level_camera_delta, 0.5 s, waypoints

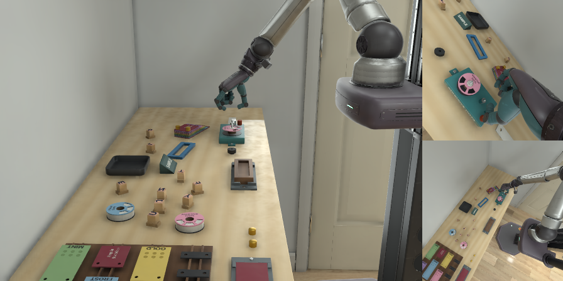R 66 432 1602, 0 100 1, -95 0 -31, 25, tips 16 19 106, 16 75 107, 6 43 74, -10 40 66, -21 39 60. Base. Camera 516, 0 32 95, 100 1 0

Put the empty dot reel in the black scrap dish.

R498500441499483500501i500500500m500500500r500500500l500499500
